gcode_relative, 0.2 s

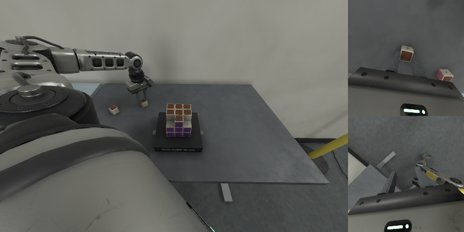R 339 -325 1011, 0 0 -100, -94 -34 0, 51. L 325 540 838, 0 0 -100, -100 5 0, 30. Base. Head 46 47. Camera 95 57 1246, 48 49 -73, 72 -70 0

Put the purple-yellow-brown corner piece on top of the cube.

T2 G91 G1 X0.0 Y-0.1 Z1.0 A0.0 B0.0 C0.0 S20.4
